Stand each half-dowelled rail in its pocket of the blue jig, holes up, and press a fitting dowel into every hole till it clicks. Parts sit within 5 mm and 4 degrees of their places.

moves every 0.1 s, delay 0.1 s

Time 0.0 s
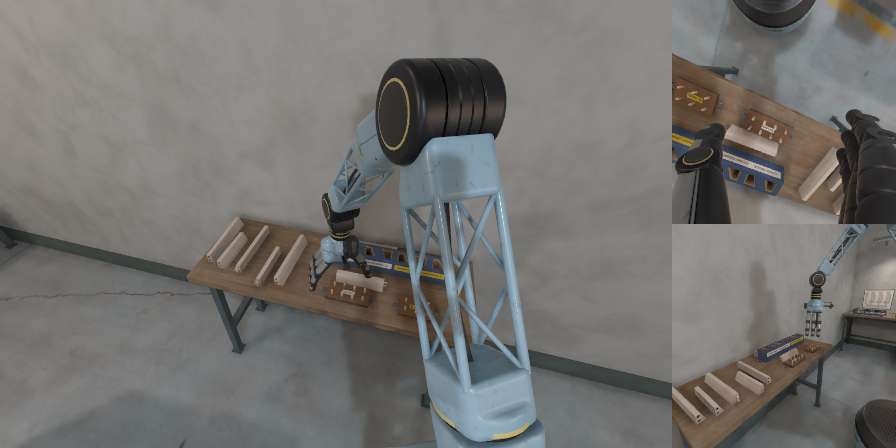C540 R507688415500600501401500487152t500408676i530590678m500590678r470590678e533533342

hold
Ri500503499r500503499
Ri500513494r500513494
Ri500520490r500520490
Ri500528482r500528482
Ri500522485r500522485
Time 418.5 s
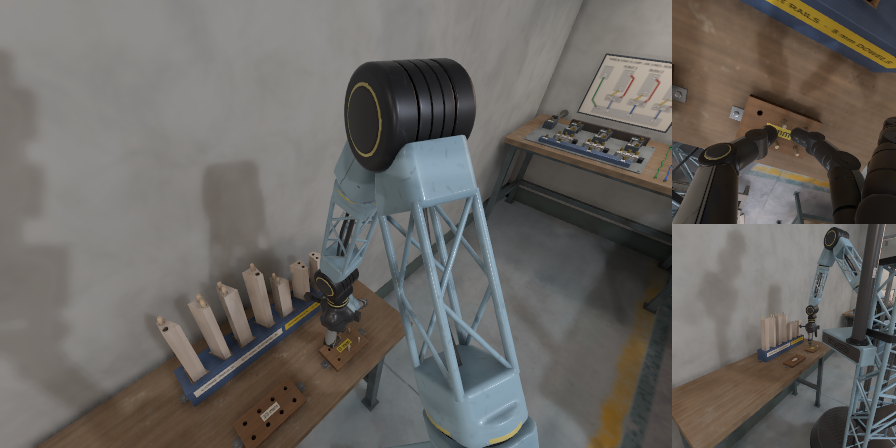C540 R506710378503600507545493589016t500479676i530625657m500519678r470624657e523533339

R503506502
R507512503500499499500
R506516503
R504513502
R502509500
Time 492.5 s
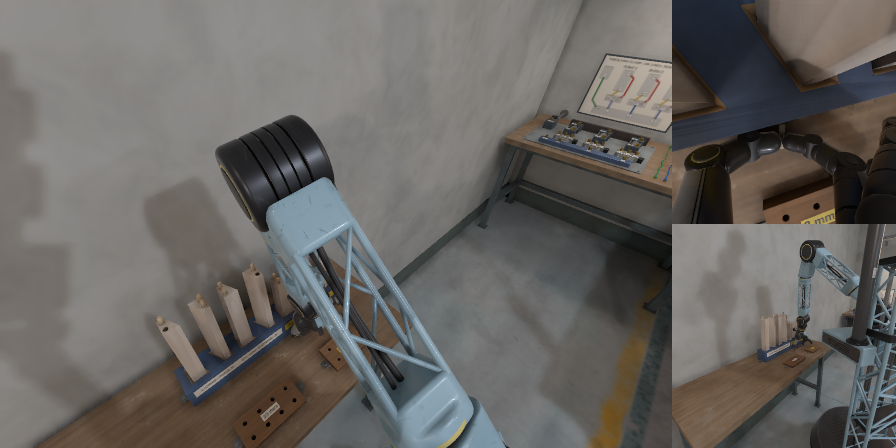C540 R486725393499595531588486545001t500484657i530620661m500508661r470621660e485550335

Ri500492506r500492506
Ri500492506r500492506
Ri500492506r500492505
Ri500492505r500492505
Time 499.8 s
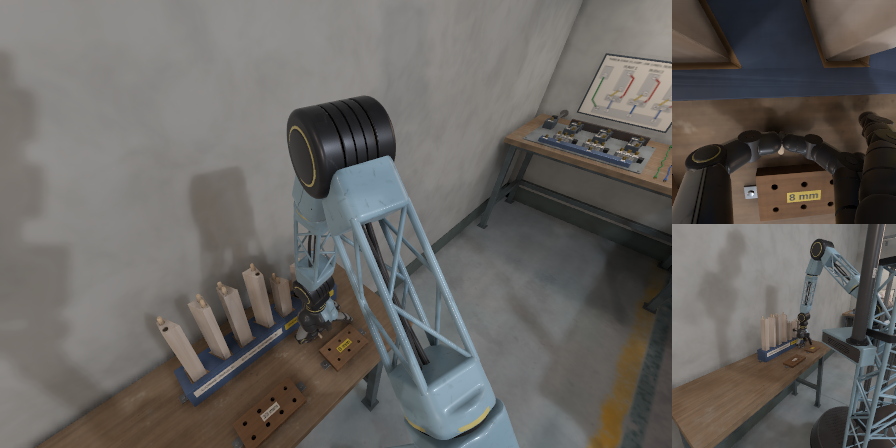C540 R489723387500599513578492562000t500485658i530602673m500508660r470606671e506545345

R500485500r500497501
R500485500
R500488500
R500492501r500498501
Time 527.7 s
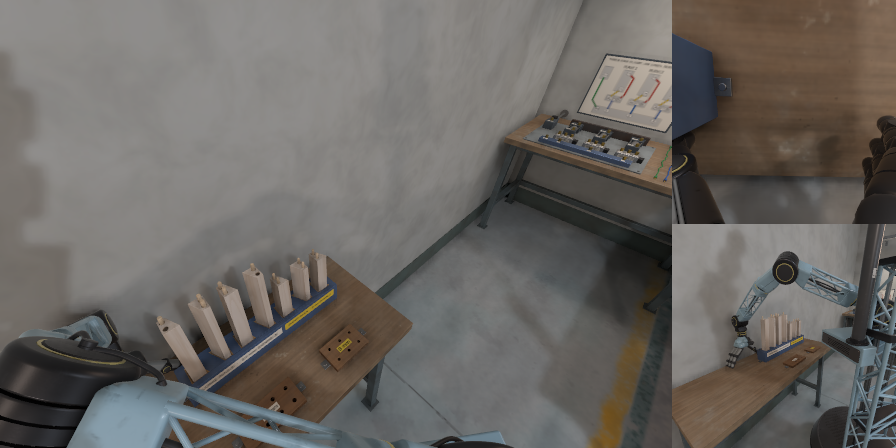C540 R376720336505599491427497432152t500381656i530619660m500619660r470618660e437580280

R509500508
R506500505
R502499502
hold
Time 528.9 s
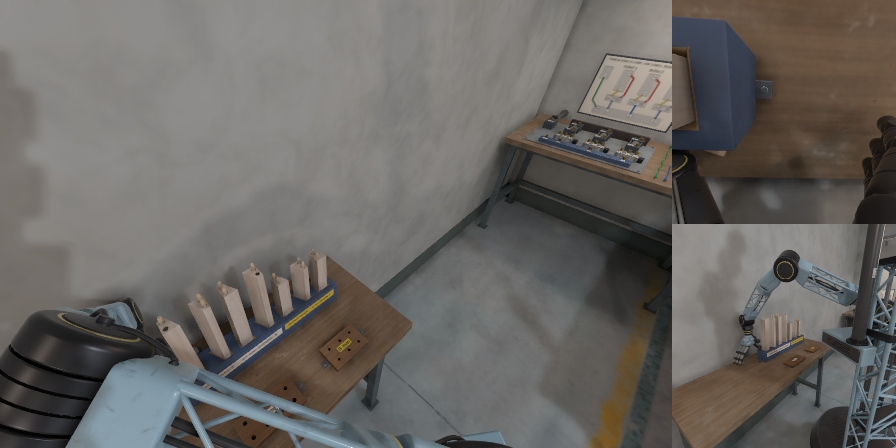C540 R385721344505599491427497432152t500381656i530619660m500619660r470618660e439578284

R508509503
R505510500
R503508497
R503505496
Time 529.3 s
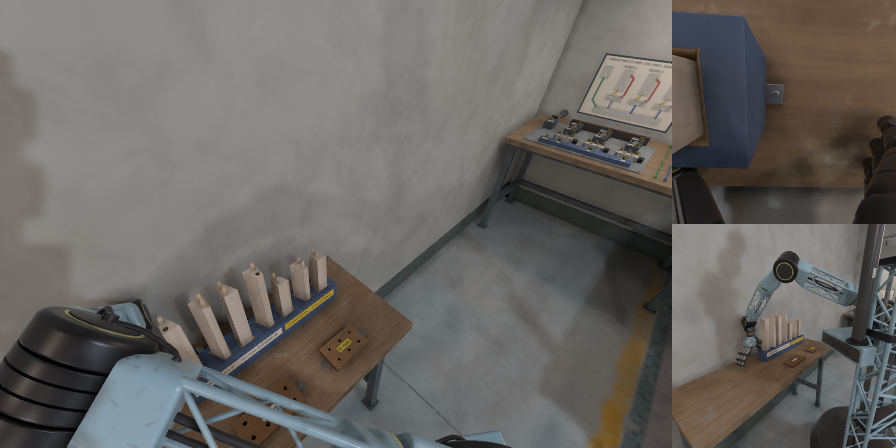C540 R387725345505599491427497432152t500381656i530619660m500619660r470618660e438579285

hold
hold
hold
R497500496
R494500493r500501500
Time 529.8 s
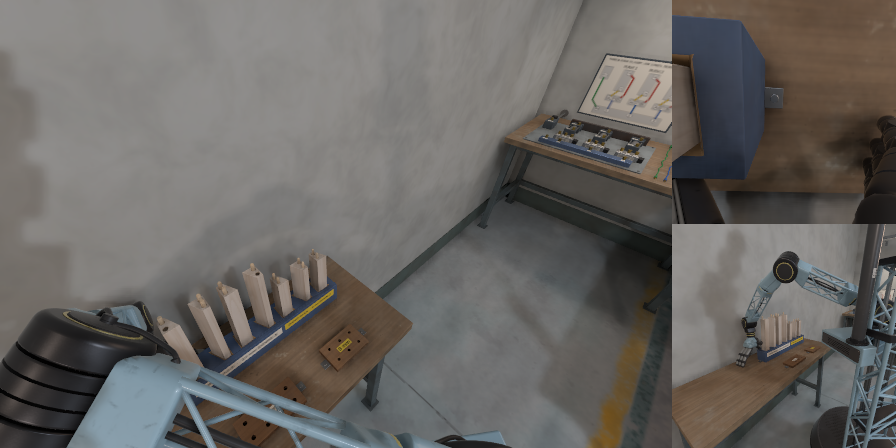C540 R388726344505599491427497431152t500380656i530619660m500619660r470618660e438579285

R491500490
R491500490
R491500490
R491500490r500499500
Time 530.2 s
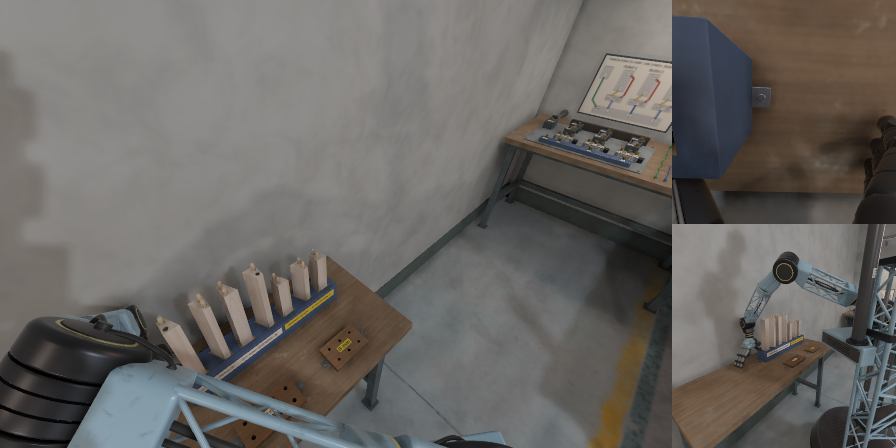C540 R384726341505599491427497431152t500380655i530619660m500619660r470620660e437580283

R490500490t500501501
R490500490r500499500
R490501490e499501497
R491501490e499501498
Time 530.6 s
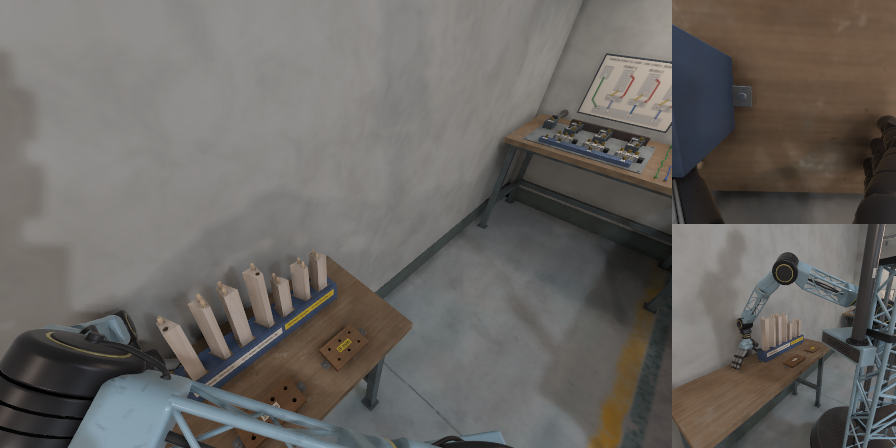C540 R380726337505599491427497431152t500380655i530619660m500619660r470618660e436581280

R491500490e498502496
R490500490e498504493
R490500490t500502501e498504493
R491501490e498504494
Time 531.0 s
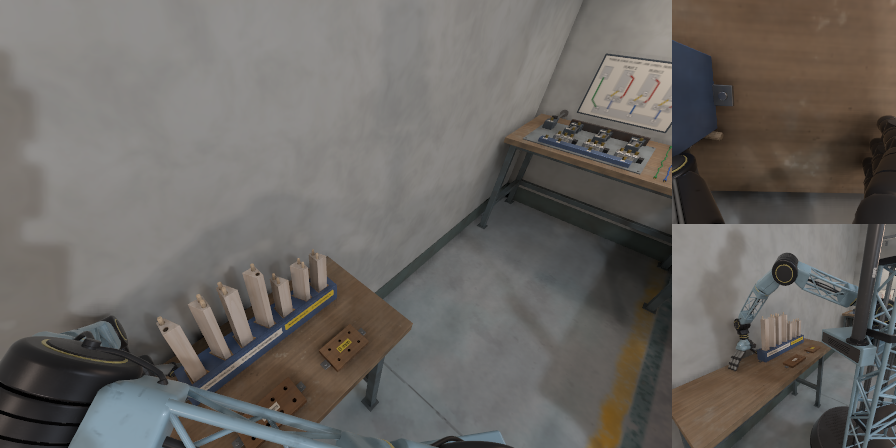C540 R376726333505599491427497431152t500380655i530619660m500619660r470618660e436583278

R492500491e498503495
R493500493t500501501r500501499e498503495
R496500495e499502496
R498501496e499502498
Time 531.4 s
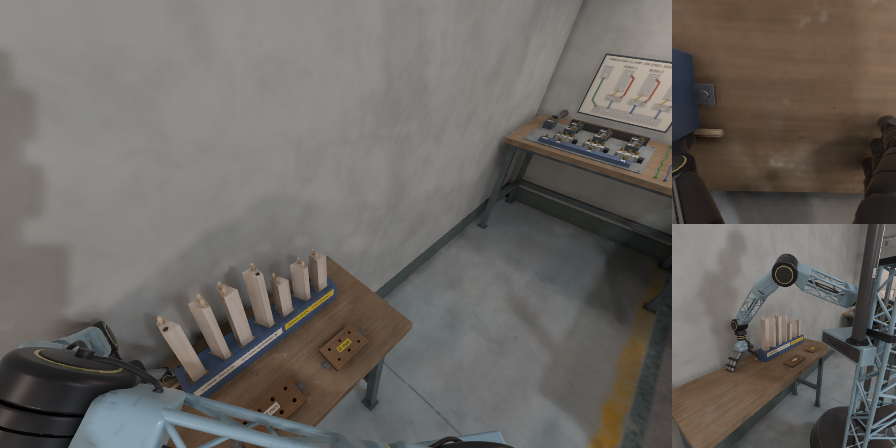C540 R373726330505599491427497431152t500381656i530619660m500619660r470618660e435584276

Re500500499
R500500499
Rr500502499
hold
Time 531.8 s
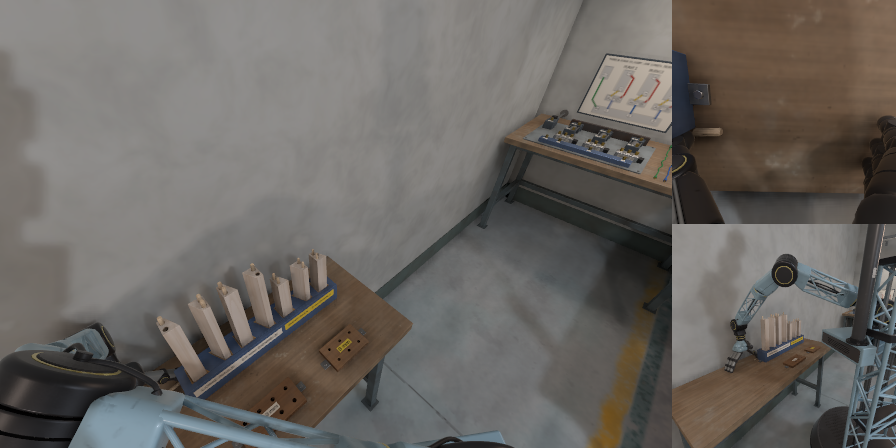C540 R372726330505599491427497431152t500380655i530619660m500619660r470618660e435584276

R500500499r500502499
R498500497t500502502r500499500
R495500495
R494500493500501501500
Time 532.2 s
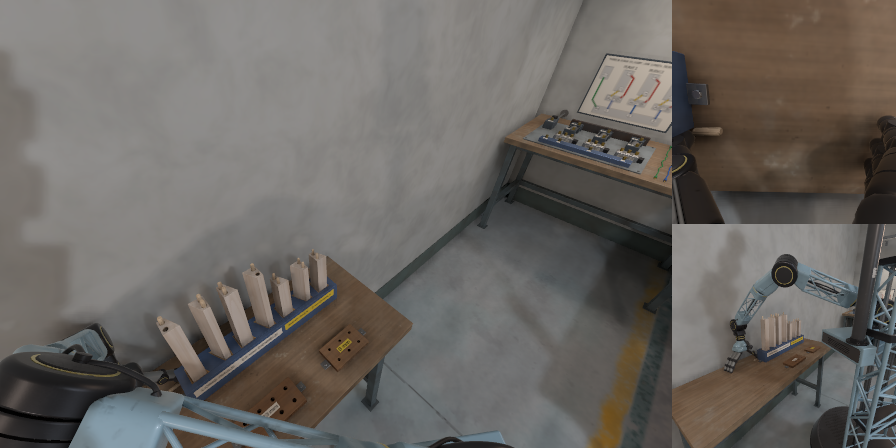C540 R371726329505599491427497431152t500380656i530619660m500619660r470619660e435584276

R494500491501501501500
R495500490501501501500r500502499
R495501489501501502500
R496500491502501502500r500503499
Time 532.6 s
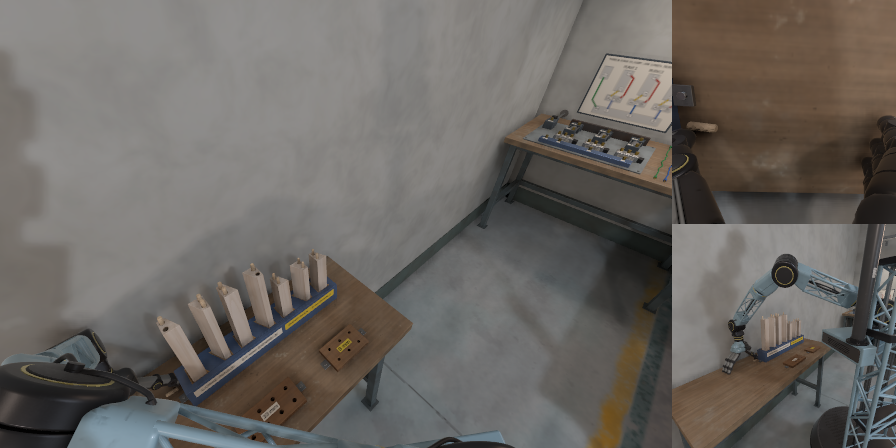C540 R369726326504600492427497431152t500380656i530619660m500619660r470619660e435584273

R496500491t500501501r500501500
R497500494r500499500
R499500498
Rt500501500
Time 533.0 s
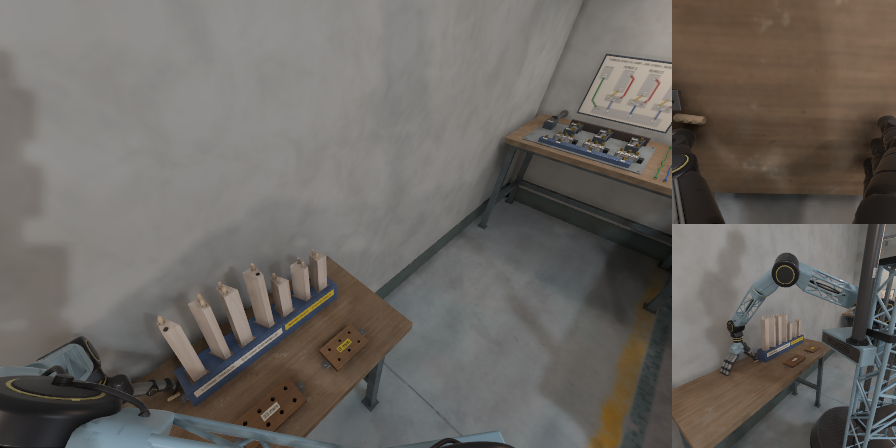C540 R367726323503600493427498432152t500381656i530619660m500619660r470618660e434584270

R500500500500500501500
hold
hold
R500495504
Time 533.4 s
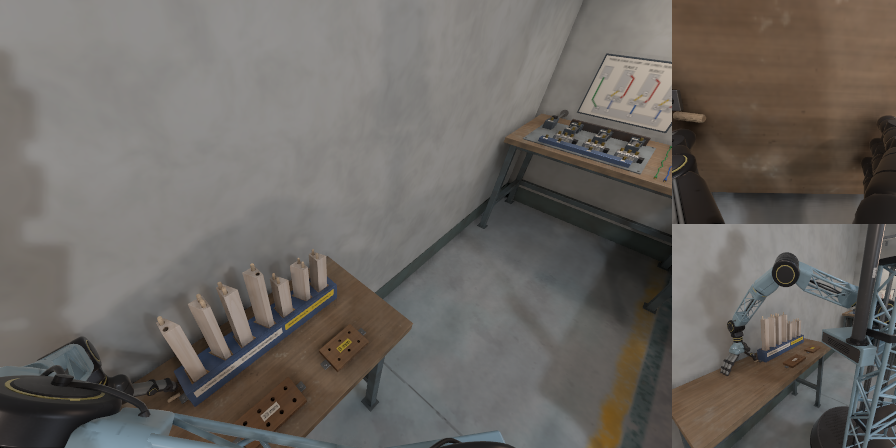C540 R367726323502600494427497432152t500381656i530619660m500619660r470617661e435584270

R500491509500498501500
R503488514501494502500t500499500
R507489517501490502500
R510492519502489502500
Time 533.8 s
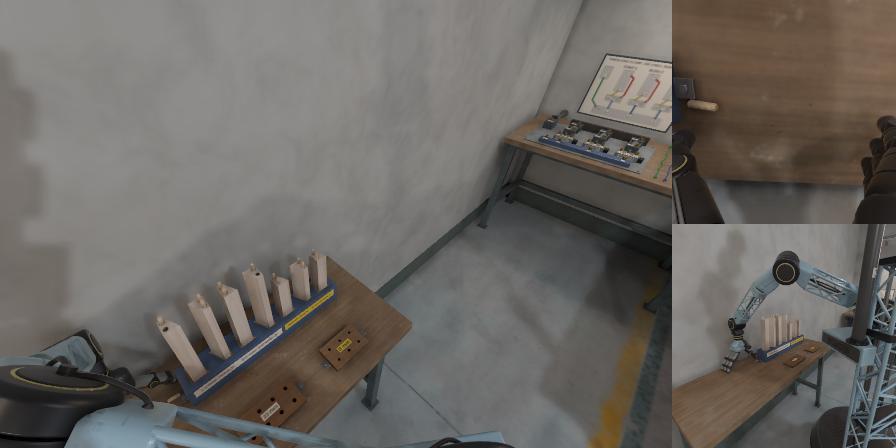C540 R369722328501600495432497426152t500380656i530619660m500619660r470617661e436580273

R512496520502489502500
R513499519502490502500
R513499520501491502500
R514501520501493501500
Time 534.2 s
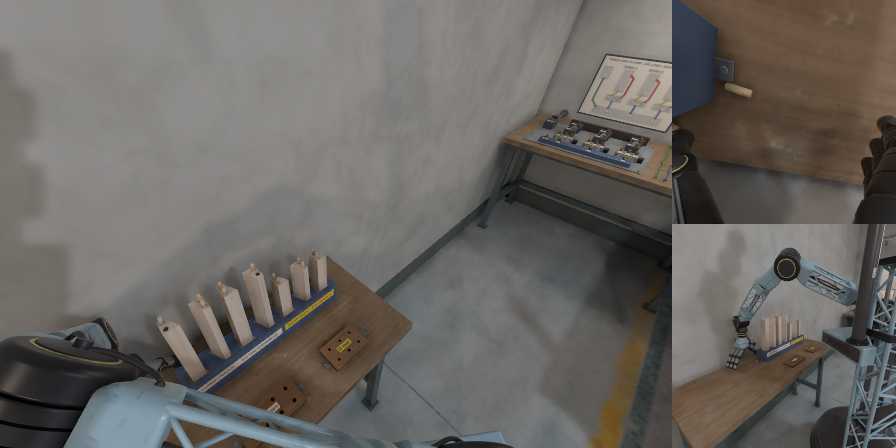C540 R373721336498600497444497417152t500380656i530619660m500619660r470617661e438577278

R514502520501494501500
R513502518501495501500
R512501517501497501500
R507501510
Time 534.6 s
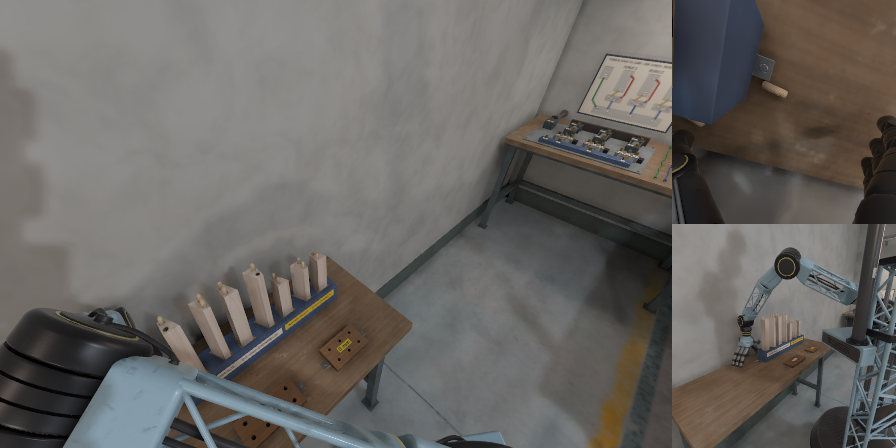C540 R378722343497600498450497413152t500380656i530619660m500619660r470617661e439575282

R503500504
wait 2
R500500500
hold
R500501500
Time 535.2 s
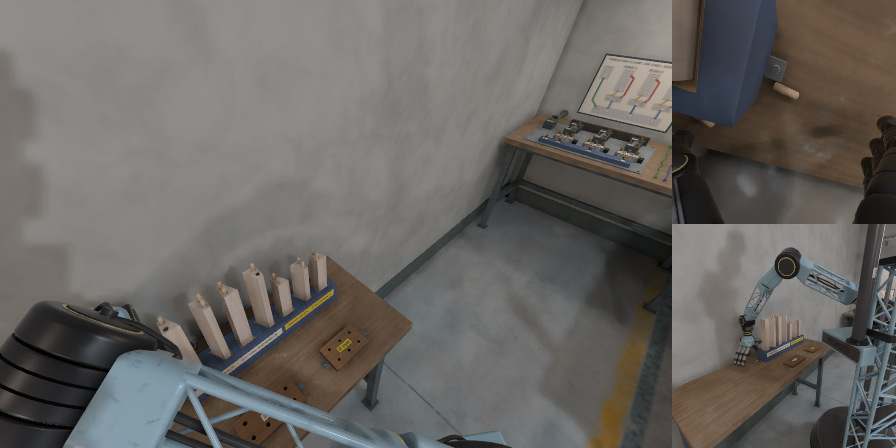C540 R379722345497600498450497413152t500380656i530619660m500619660r470617661e440575284

R500504499
R500508498
R500509497500501500500
R500507495500502499500e498504501
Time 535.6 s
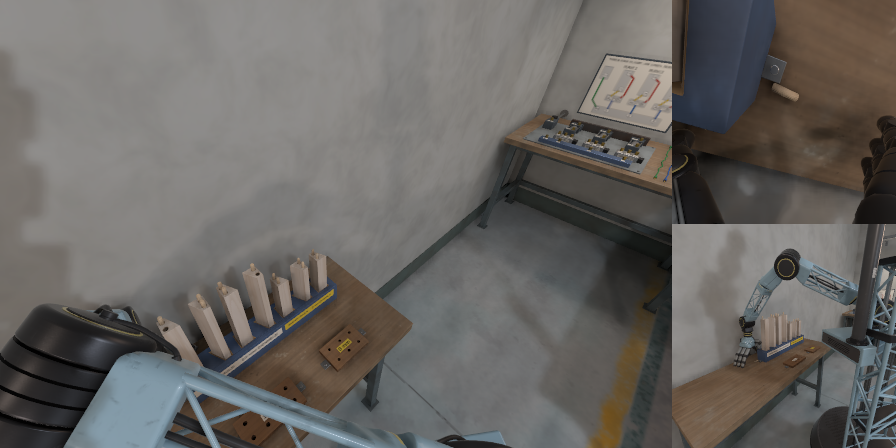C540 R379724344497600498450497413152t500380656i530619660m500619660r470617661e439576284

R500504492499505499500e498503499
R501502491498508498500
R501500489497510498500
R501500489497510497500
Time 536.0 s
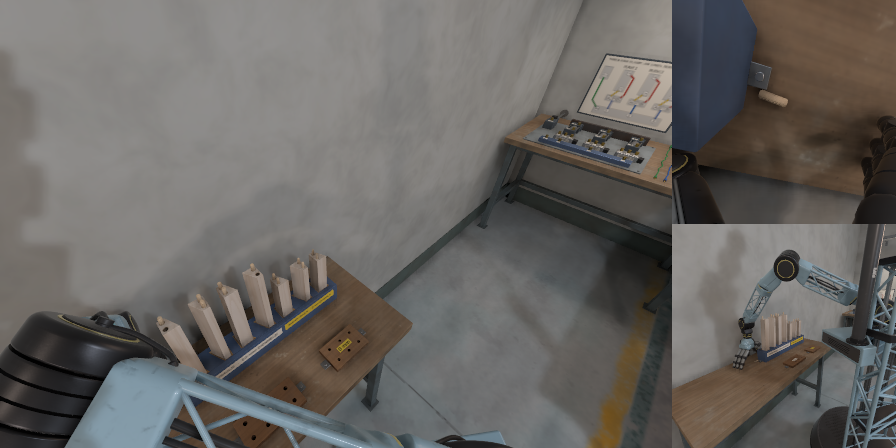C540 R379726341500600496441497419152t500380656i530619660m500619660r470617661e438578282

R501500490497509497500
R501500491498508498500t500501500
R502499499498505499500
R505498507
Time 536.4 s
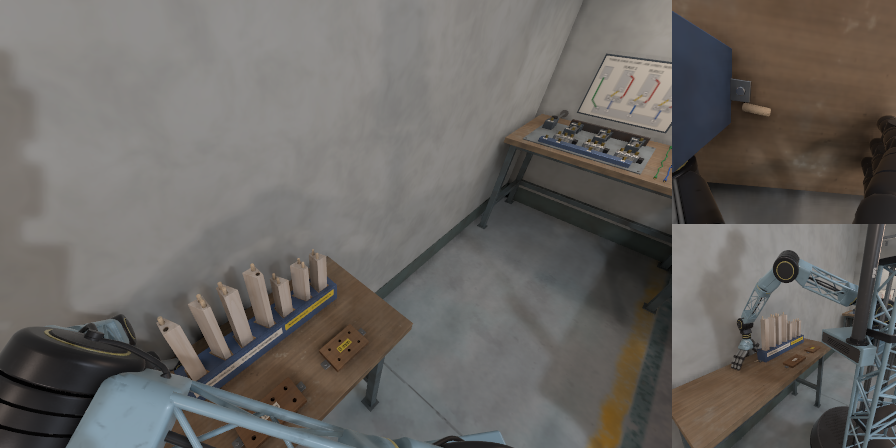C540 R380726337502600494433497426152t500380656i530619660m500619660r470617661e437579280

R507499513499502500500
R509499512
R510499510499503499500
R510500509499504498500
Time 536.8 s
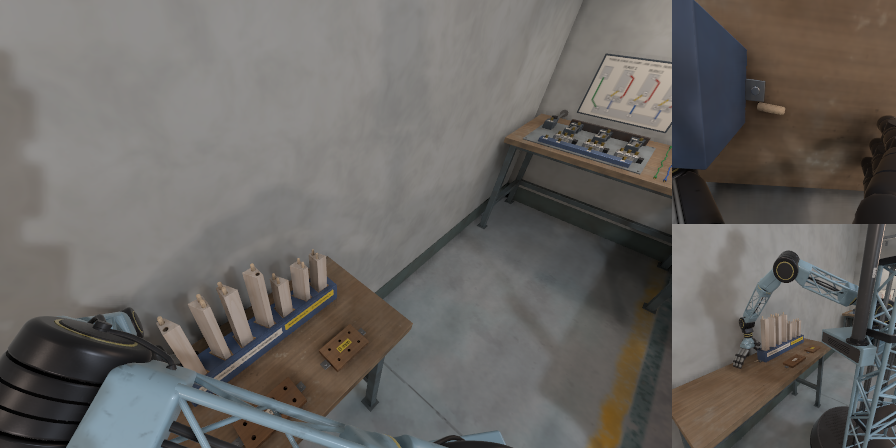C540 R383725342503600492431496428152t500381656i530619660m500619660r470617661e438579283

R508501504499504498500
R505502498499504498500
R500501493499503499500
R494501491t500499500r500502499
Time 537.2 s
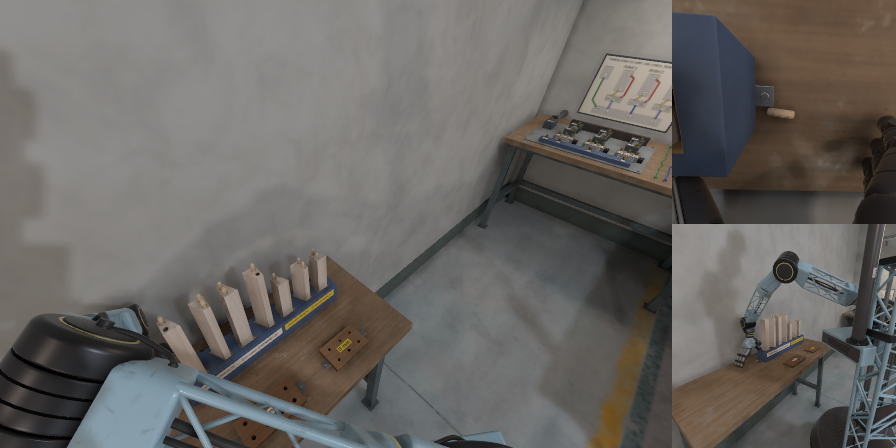C540 R385726342505599491427497432152t500380655i530619660m500619660r470617661e437580283

R491501489
R490500488r500502499
R489500488
R489500488t500502502
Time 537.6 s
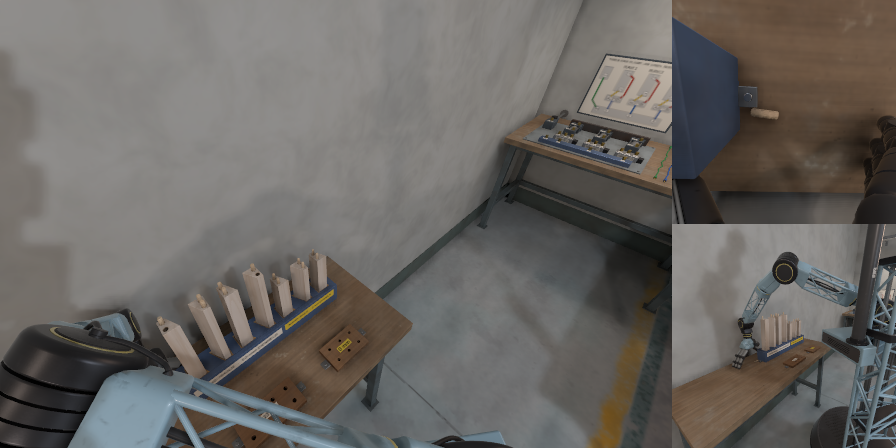C540 R382726339505599490427497431152t500379655i530619660m500619660r470619660e437581281

R489501489
R490500489t500503502e498503496
R489500489e499502496
R489500488r500499501
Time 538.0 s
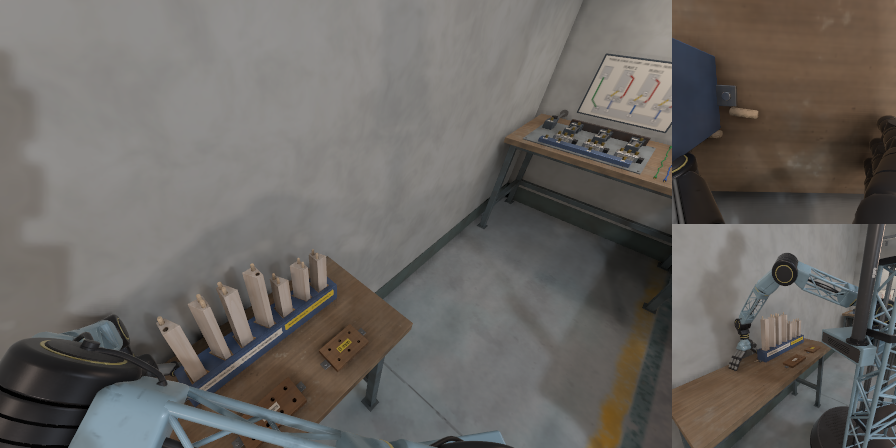C540 R377726334505599491427497431152t500380655i530619660m500619660r470619660e436582279

R490501488t500502501
R490500489r500499500
R494500493
R497500496
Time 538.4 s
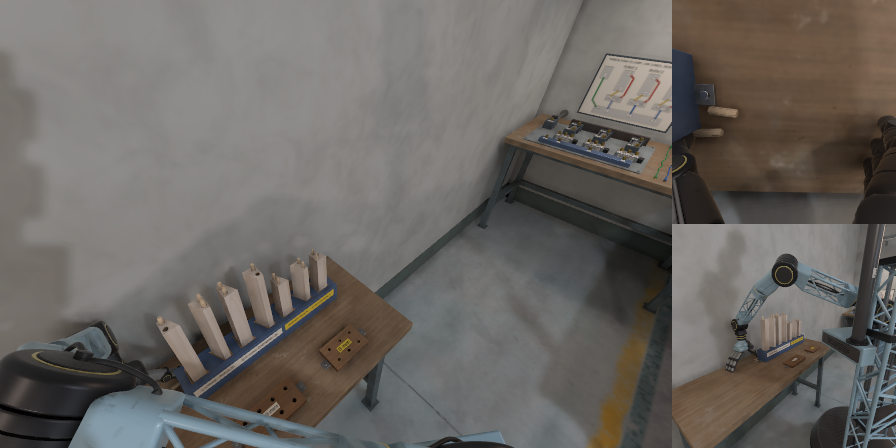C540 R373726330505599491427497431152t500381656i530619660m500619660r470619660e435584277

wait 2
Rr500502499
hold
R501500500r500502499
R500497502
R499493503501501501500
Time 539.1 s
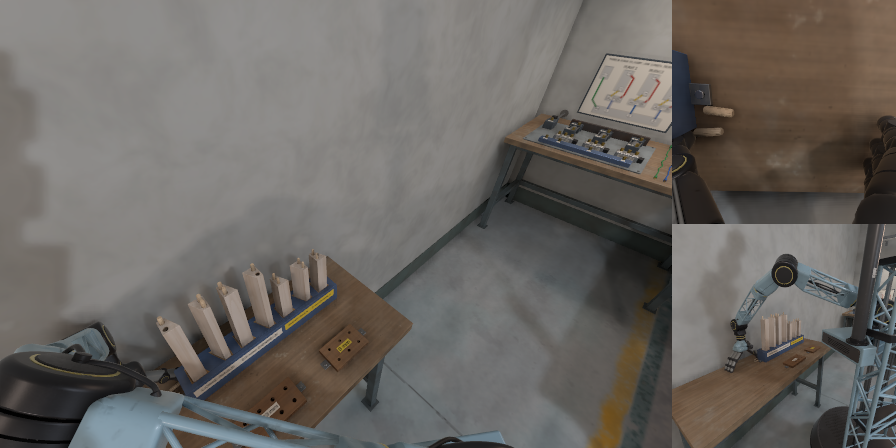C540 R372726330505599490427497431152t500381656i530619660m500619660r470619660e435584276

R497487503r500499500
R494483499502501502500t500499500
R489483492502500502500
R485484484502500502500
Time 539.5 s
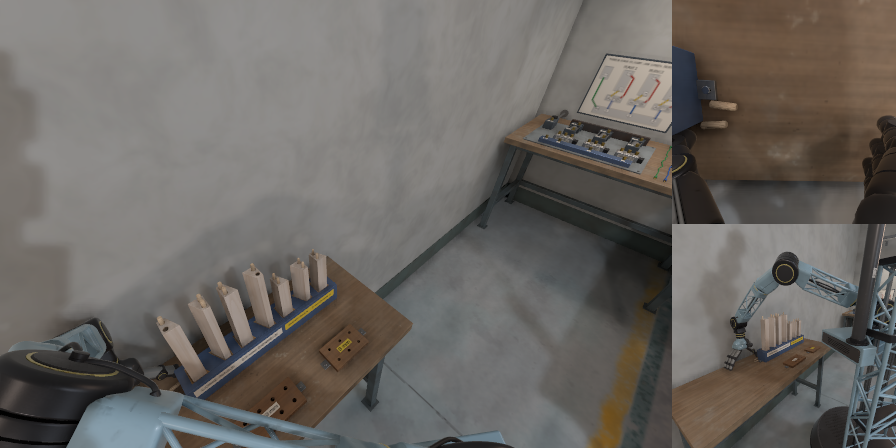C540 R370720330503600492427497432152t500381656i530619660m500619660r470617661e436580274

R483484477502500502500r500502499
R484482473503500502500
R491479466503500502500e508482473
R498476462502499502500
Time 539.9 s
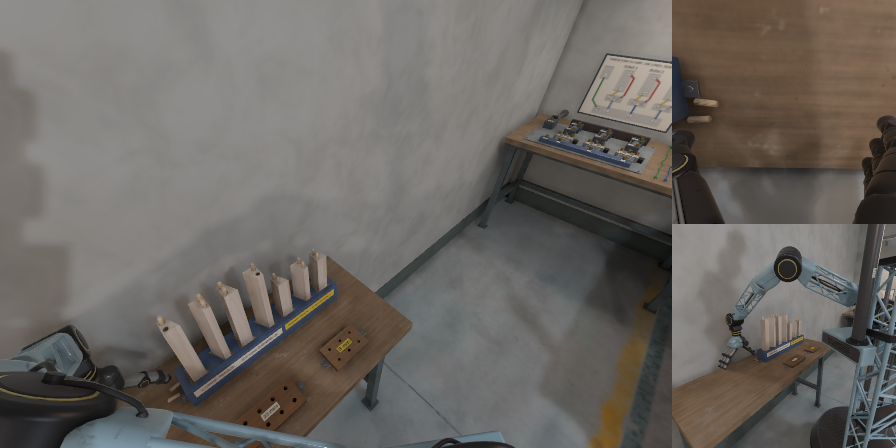C540 R365715323500600495427497432152t500380656i530619660m500619660r470618660e437578267

R504477462502496502500
R508479465502492501500
R512481464501483500500
R517480462501475499500
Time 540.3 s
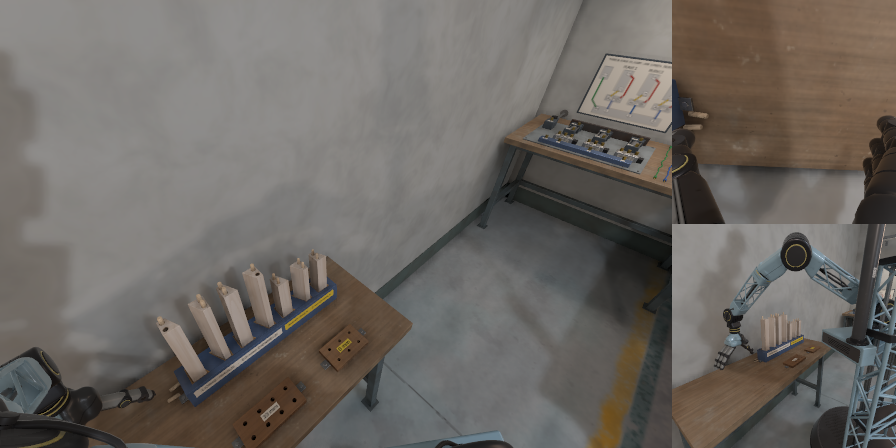C540 R366705306498600498432497426152t500380656i530619660m500619660r470619660e445565254

R522478456501468499500e525468483
R524477452502464498500e528466484
R525479453501462498500
R525482456500460499500
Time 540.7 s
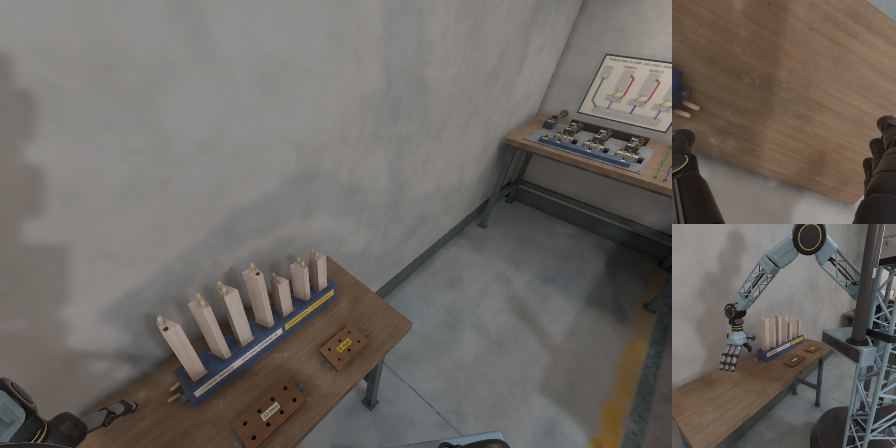C540 R374696288499600500473500404152t500380656i530619660m500619660r470619660e456551248

R526486460500459499500
R525487461500459499500
R524488462500461499500
R521488467499464499500
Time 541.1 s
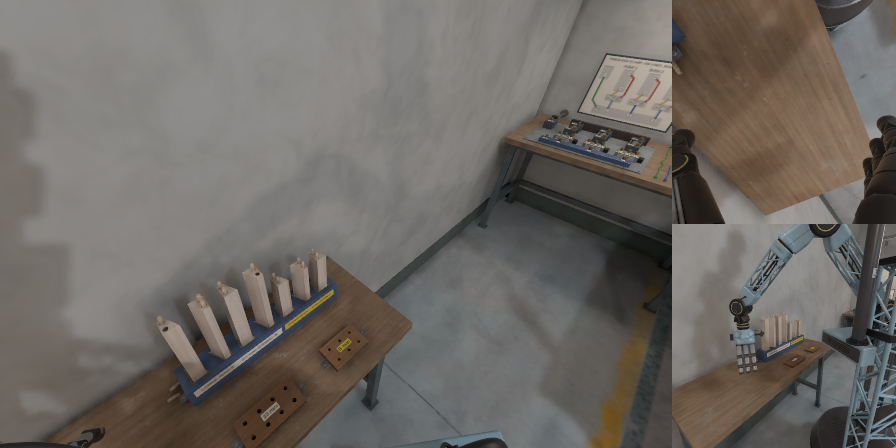C540 R385690271500600500530500405152t500380656i530619660m500619660r470619660e466541246

R516491475499473499500
R510494484500483500500e509491504
R505498492500492500500
hold
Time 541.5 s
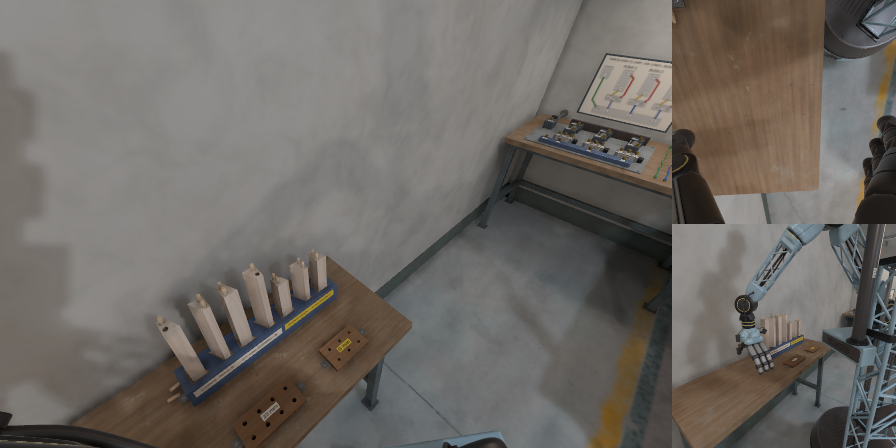C540 R391687262500600500561501421152t500380656i530619660m500619660r470619660e471536247

hold
hold
hold
R500500500
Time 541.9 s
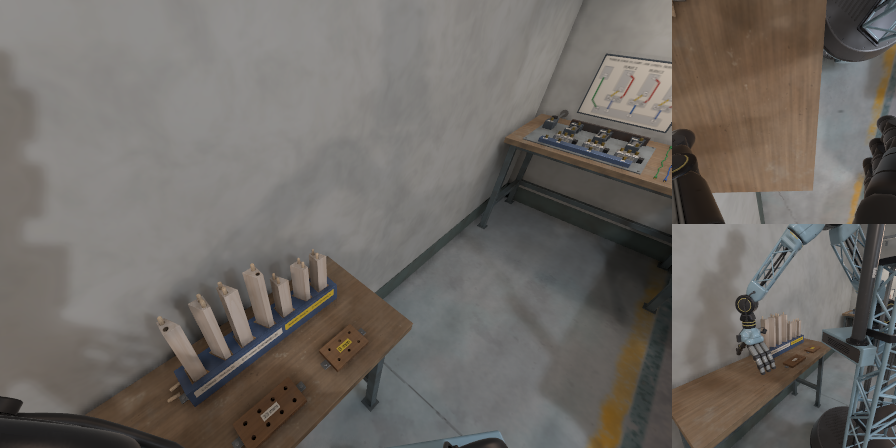C540 R391687262500600500562500421152t500380656i530619660m500619660r470619660e471536247

R500500498499500500500
R500500497498500500500
R500500495498500501500
R500501494497500501500e501500499
R500501492497500502500
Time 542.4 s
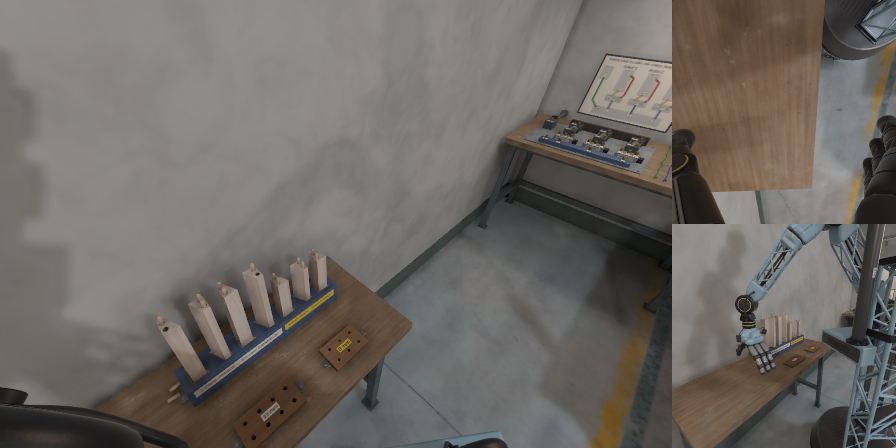C540 R391688260499600498562499421152t500380656i530619660m500619660r470619660e471536247

R499501491496500502500
R499501491495501502500e500498503
R499501490495500502500e500499502
R499501488495500503500e501499503
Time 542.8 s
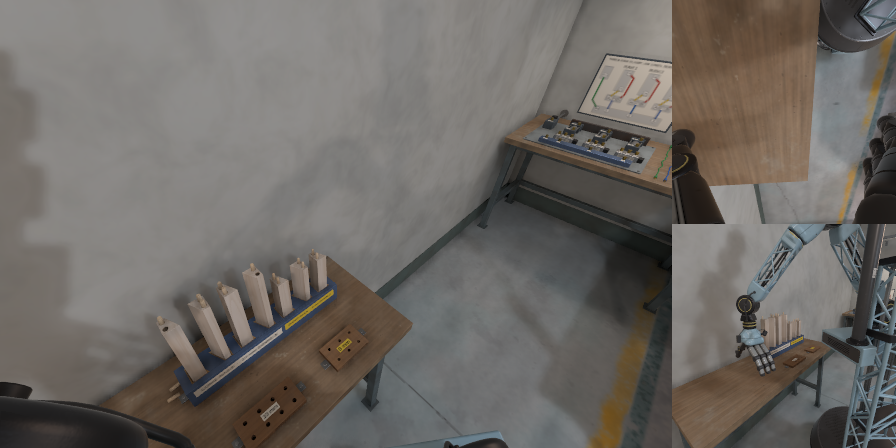C540 R390688256497600492561496421152t500380656i530619660m500619660r470619660e471536248

R498500487494500503500e502498504
R498500488493501504500e501498504
R497500487493501504500e501498505
R496500487494501505500e502498506
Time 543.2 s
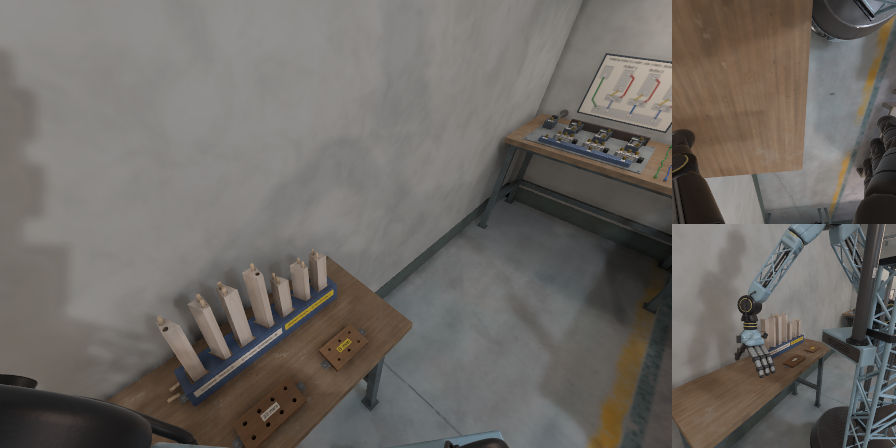C540 R389688252493599485561493421152t500380656i530619660m500619660r470619660e471535249

R496499487494501505500e502498506
R496498487493501505500e502498505
R495497487493502506500e502497506
R494497488494502506500e502497506
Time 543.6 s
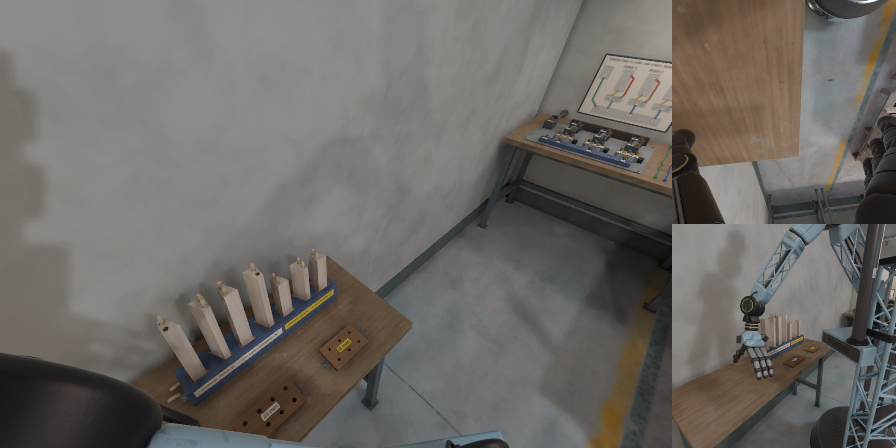C540 R387688245485596476561489421152t500380656i530619660m500619660r470619660e472534251

R494497489494502506500e502497507
R494497490494503506500e502498507
R494496492495504507500e502497507
R494496493495504507500e503497507
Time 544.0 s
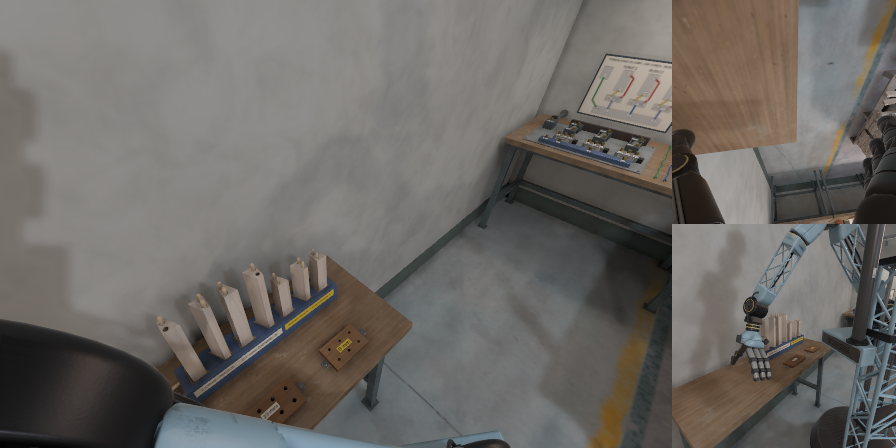C540 R384687241476592469558488420152t500380656i530619660m500619660r470619660e473533253

R494496495496504507500e502497507
R494497497496504507500e502498507
R494496498497505506500e503497507
R496497499498505506500e503498507
